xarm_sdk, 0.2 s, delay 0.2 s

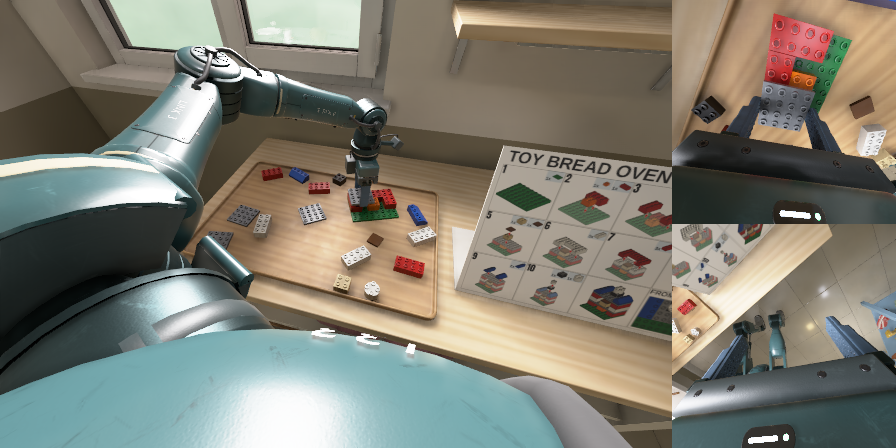R 396 -264 329, 0 0 -100, 0 -100 0, 110. L 530 329 52, -1 0 -100, -68 -73 1, 63. Base. Head 40 48. Camera 90 51 495, 52 43 -74, 64 -77 0
right.set_servo_cartesian([396.3, -263.6, 329.3, -180.0, 0.0, 0.0])
right.set_gripper_position(850)
left.set_servo_cartesian([530.1, 329.4, 52.5, 179.7, 0.1, -42.7])
left.set_gripper_position(485)
base.move(0.0, 0.0, 0.0)
head.move(39.9, 47.7)

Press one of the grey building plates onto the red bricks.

left.set_servo_cartesian([530.1, 329.6, 46.8, 179.7, 0.1, -42.8])
left.set_gripper_position(421)
